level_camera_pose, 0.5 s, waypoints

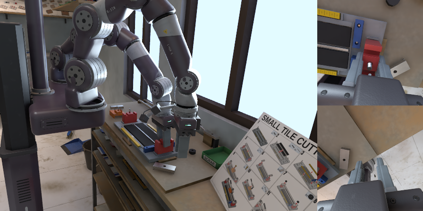R 93 353 654, 0 100 0, 12 0 -99, 28. L 48 415 839, 12 99 8, 50 1 -87, 29. Base. Camera 497, 2 30 95, 100 -6 0
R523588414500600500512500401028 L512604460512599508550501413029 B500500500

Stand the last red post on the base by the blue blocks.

L512606460512599508550501413019
